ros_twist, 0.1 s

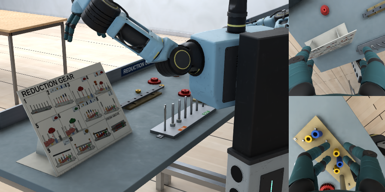R 505 -390 76, -6 -16 -99, -96 26 1, 29, tips 19 -23 131, 19 23 131, -19 22 131, -19 -22 131. L 431 381 388, 0 0 -100, 0 -100 0, 112, tips 19 66 131, 19 -66 131, -19 -66 131, -19 66 131. Base. Camera -1076 1028 733, 81 -48 -34, -51 -86 0

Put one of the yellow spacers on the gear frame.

right_twist: {linear: {x: -0.001, y: 0.004, z: -0.037}, angular: {x: 0.00, y: 0.00, z: 0.00}}
right_gripper: {position: 0.029}
right_thumb: {thumb_x: 0.000, thumb_y: 0.000, thumb_z: 0.000}
right_index: {index_x: 0.000, index_y: 0.000, index_z: 0.000}
right_middle: {middle_x: 0.000, middle_y: 0.000, middle_z: 0.000}
right_ring: {ring_x: 0.000, ring_y: 0.000, ring_z: 0.000}
left_twist: {linear: {x: 0.000, y: 0.000, z: 0.000}, angular: {x: 0.00, y: 0.00, z: 0.00}}
left_gripper: {position: 0.112}
left_thumb: {thumb_x: 0.000, thumb_y: 0.000, thumb_z: 0.000}
left_index: {index_x: 0.000, index_y: 0.000, index_z: 0.000}
left_middle: {middle_x: 0.000, middle_y: 0.000, middle_z: 0.000}
left_ring: {ring_x: 0.000, ring_y: 0.000, ring_z: 0.000}
cmd_vel: {linear: {x: 0.000, y: 0.000}, angular: {z: 0.00}}
